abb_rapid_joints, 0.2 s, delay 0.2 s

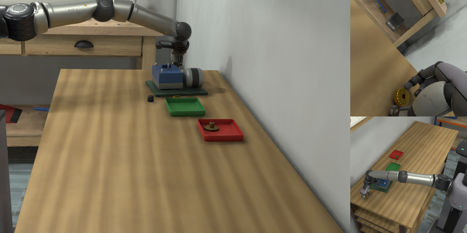R joints 111 56 -57 40 80 -72 -99, 351 -668 14, 0 0 -100, 100 5 0, 20, tips 13 17 105, 13 61 105, 5 37 62, -8 34 56. Torso joints 713. Base. Camera -1633 -618 549, 94 -3 -34, -1 -100 4
MoveAbsJ [110.9,56.1,-56.6,39.8,79.8,-72.0,-99.0], vmax, fine, tool0;
g_MoveTo 19.7;
Set_thumb [12.5,16.8,104.7];
Set_index [12.6,61.4,104.9];
Set_middle [5.2,36.7,62.2];
Set_ring [-8.2,34.0,55.7];
Set_torso [713.0];
Set_base [0.0,0.0,0.0];

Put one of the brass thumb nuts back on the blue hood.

MoveAbsJ [110.6,56.3,-56.4,39.3,79.8,-72.0,-98.7], vmax, fine, tool0;
g_MoveTo 12.0;
Set_thumb [12.5,22.8,104.7];
Set_index [12.6,57.4,105.9];
Set_middle [5.2,36.7,62.3];
Set_ring [-8.2,34.0,55.8];
